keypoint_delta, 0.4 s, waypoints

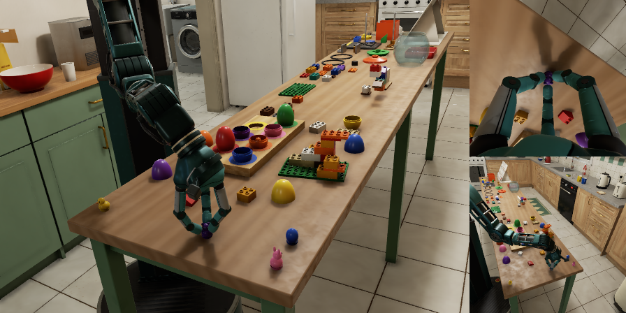R -92 453 692, 0 100 0, -86 0 51, 17, tips 0 -14 153, 16 9 153, -16 9 152. Base. Camera 487, -3 41 91, 100 8 0

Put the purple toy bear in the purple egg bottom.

R500500500485500509515500492t500506500i494496500m505497500 B500500500
